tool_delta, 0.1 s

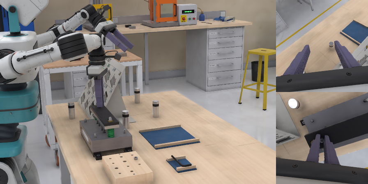R -169 492 1622, 1 100 0, -17 0 -99, 12. L -58 315 1951, 72 64 -26, -34 0 -94, 72. Base. Camera 636, -1 27 96, 100 3 0

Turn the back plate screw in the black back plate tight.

R498502500499499552488 L500500500500500500500 B500500500
